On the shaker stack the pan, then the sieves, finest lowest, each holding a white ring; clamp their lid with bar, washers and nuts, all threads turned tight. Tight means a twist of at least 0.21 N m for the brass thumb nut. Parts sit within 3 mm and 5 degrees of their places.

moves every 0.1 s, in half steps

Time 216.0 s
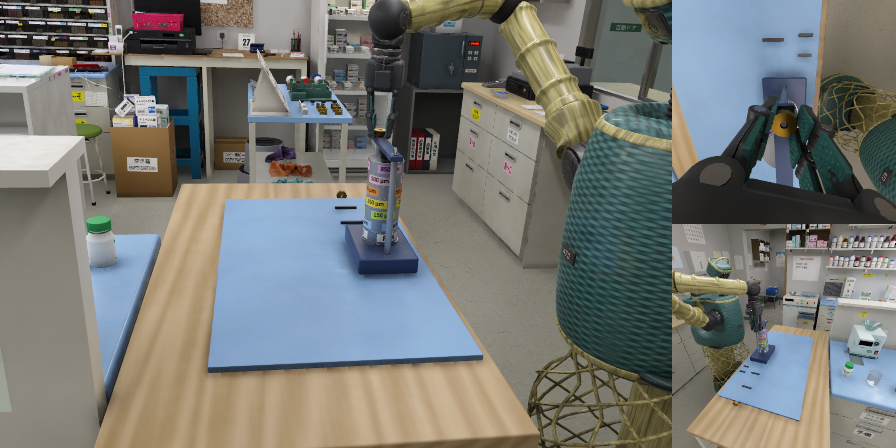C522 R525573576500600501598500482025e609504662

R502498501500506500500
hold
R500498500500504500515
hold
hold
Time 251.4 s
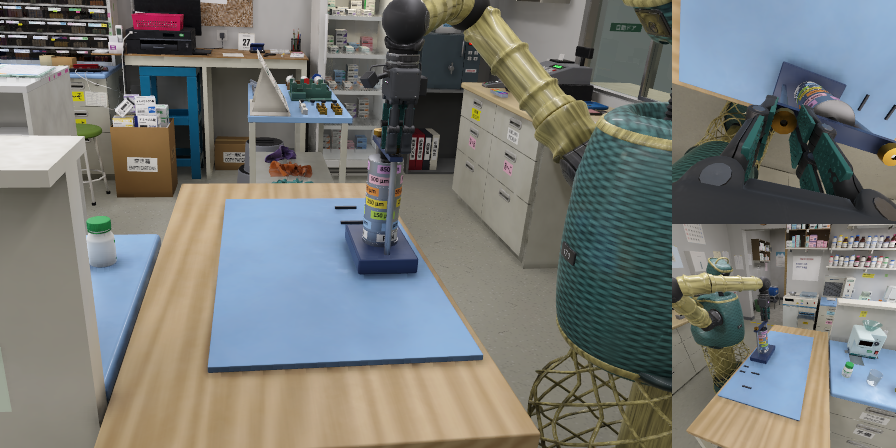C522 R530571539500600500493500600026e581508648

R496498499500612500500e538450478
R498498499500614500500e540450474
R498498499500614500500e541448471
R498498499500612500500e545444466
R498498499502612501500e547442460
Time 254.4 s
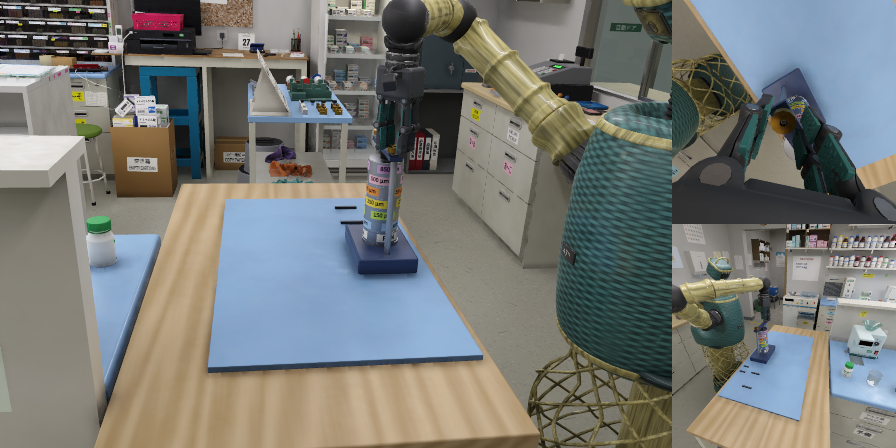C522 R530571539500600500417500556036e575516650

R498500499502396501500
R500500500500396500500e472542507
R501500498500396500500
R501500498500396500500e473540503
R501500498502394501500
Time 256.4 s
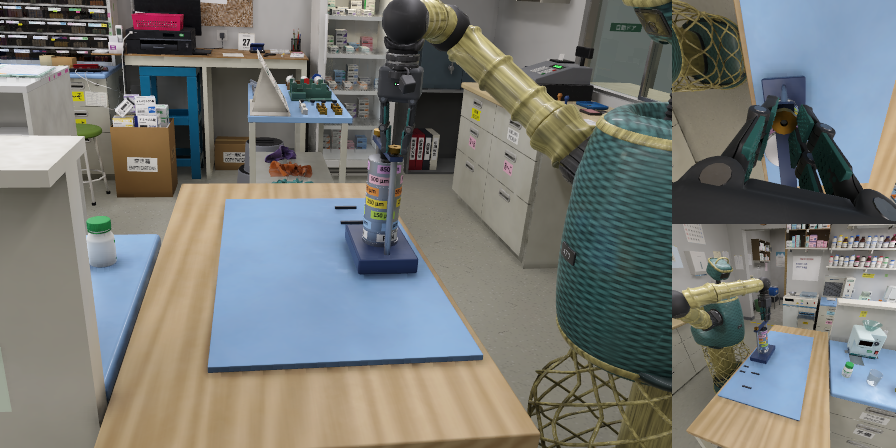C522 R530571539500600500405500532025e571522651

R498500499500612500500
R498500499500612500500e529458490
R498500499500610500500
R498500499500610500500e532456484
R498500499500610500500
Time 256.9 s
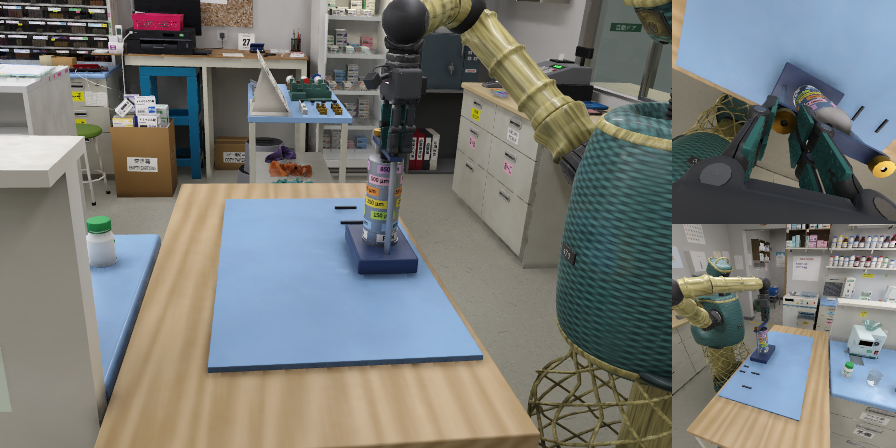C522 R530571539500600500479500598025e579511649

R498500499500610500500e536452479
R498500499500612500500e536452477
R498500499500612500500e538450474
R498500499500610500500e541448471
R498500499502604501500e542450469
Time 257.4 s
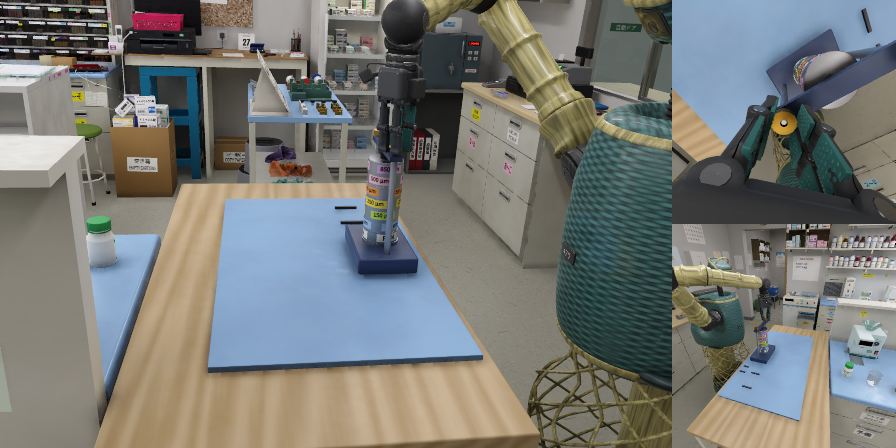C522 R530572539500600500571500570026e589498643

R498498499502568501500
hold
hold
hold
R498498499499506502514
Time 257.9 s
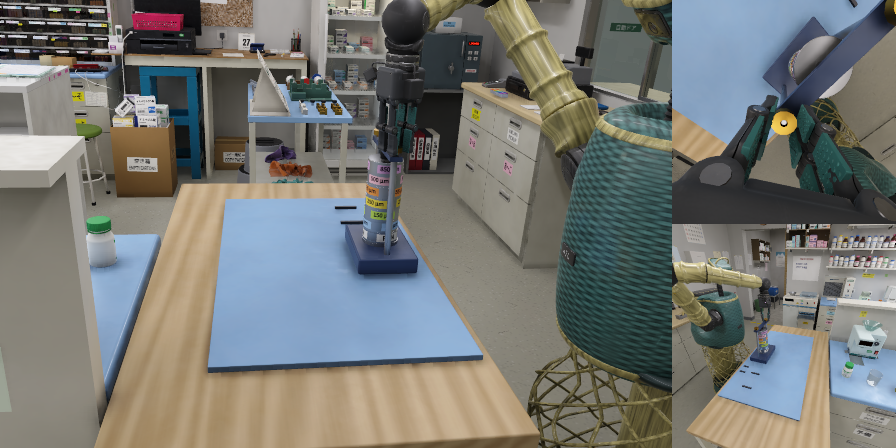C522 R530572539500600500583500556026e592494640

hold
hold
hold
R503492499
R503476499
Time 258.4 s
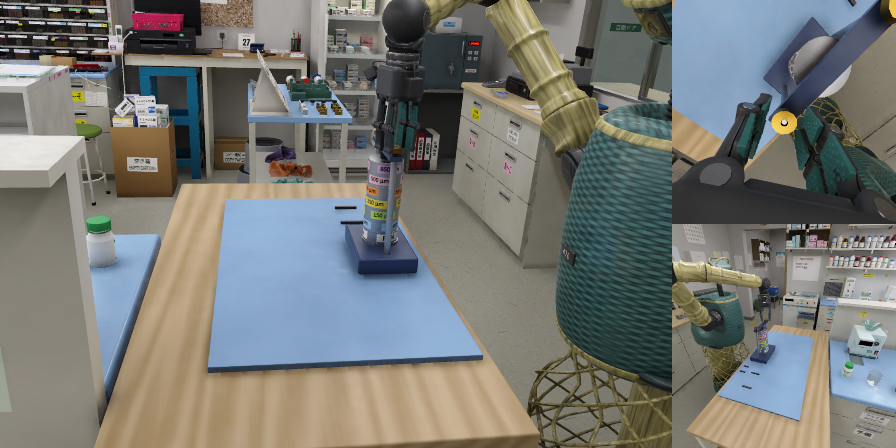C522 R530570539500600500584500554040e593493640

R504456500500500500540e510494502
R513438500500500500540e518490503
R520430503500500500540e526488504
R525432503500500500540e523492507
R525446501501500498528e508506512
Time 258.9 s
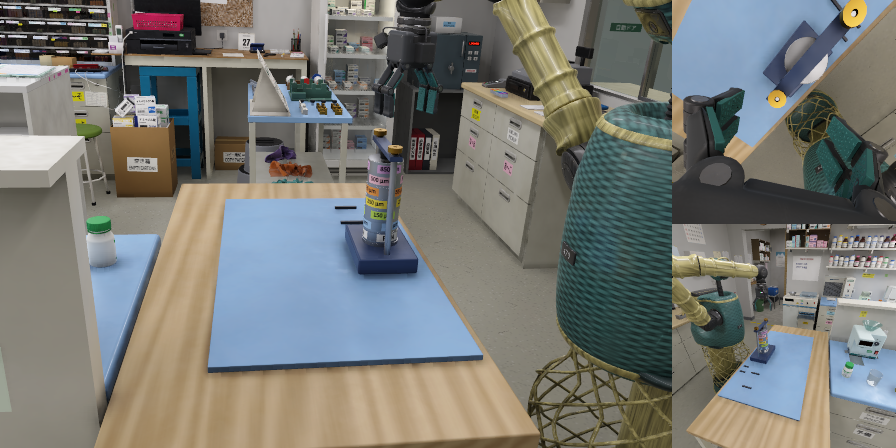C522 R534554539499600500584501554106e598491641

R517462500e497514514
R508478501e494512511
hold
hold
hold
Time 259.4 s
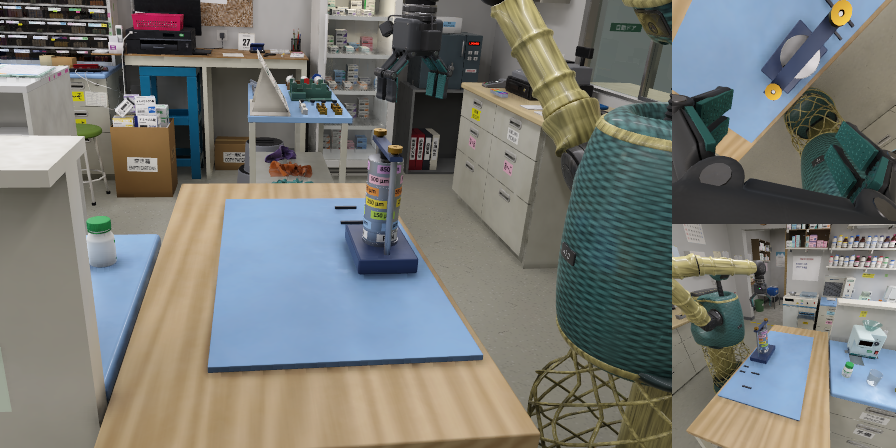C522 R536550540500600500584500554112e598493643

hold
hold
hold
hold
hold
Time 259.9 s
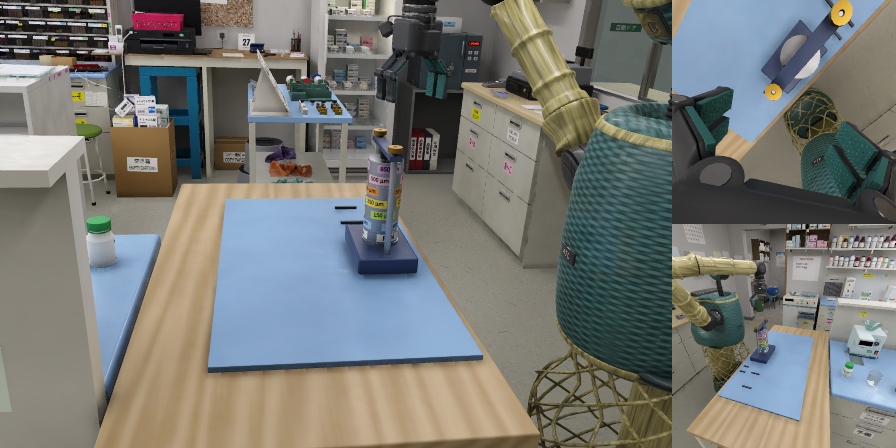C522 R536550540500600500584500554112e598493643

hold
hold
hold
hold
hold
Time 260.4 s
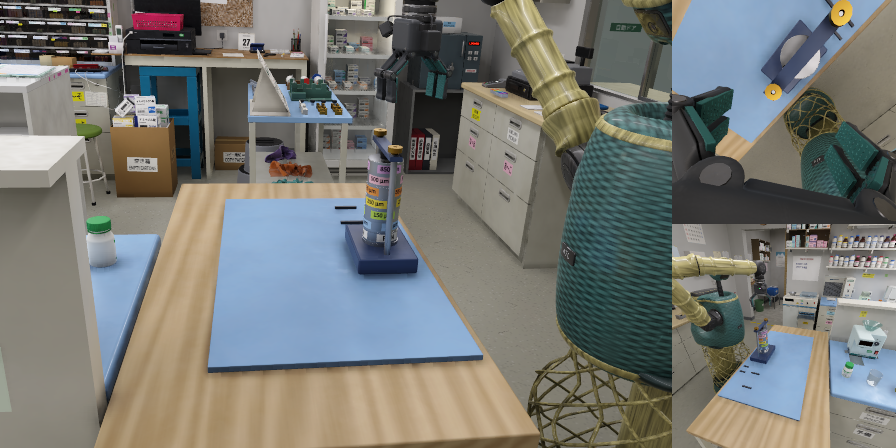C522 R536550540500600500584500554112e598493643

done
